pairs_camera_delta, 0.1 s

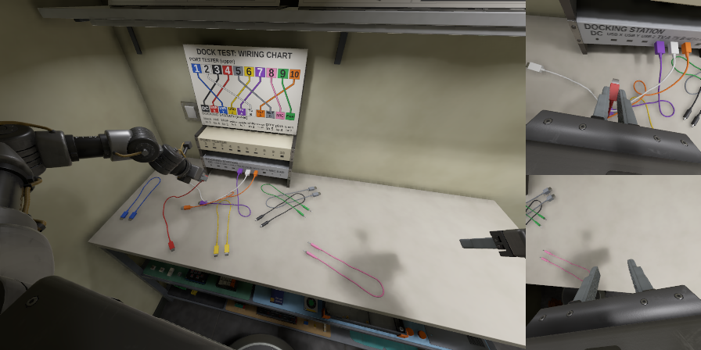R 504 158 434, -2 36 93, 100 -4 4, 50. L -248 10 768, 24 28 93, 90 29 -32, 15. Base. Camera 656, 0 -73 -69

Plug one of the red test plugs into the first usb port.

R: position x=+0 y=+0 z=+0 rotation rx=+0.0 ry=+0.0 rz=+0.0 | L: position x=+17 y=-17 z=+39 rotation rx=+0.5 ry=-8.7 rz=-7.5 grip=-14 | base forward=+0 left=+0 turn_left=+0.0
